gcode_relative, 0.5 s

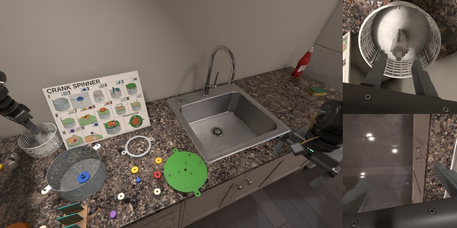R 430 -330 213, 0 0 -100, 76 65 0, 110. L 533 696 122, 12 -3 -99, 28 96 0, 42. Base. Camera 131 11 674, 72 9 -69, 13 -99 0

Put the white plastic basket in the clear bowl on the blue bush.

T2 G91 G1 X-0.7 Y-2.5 Z-29.3 A0.0 B0.1 C0.3 S41.9
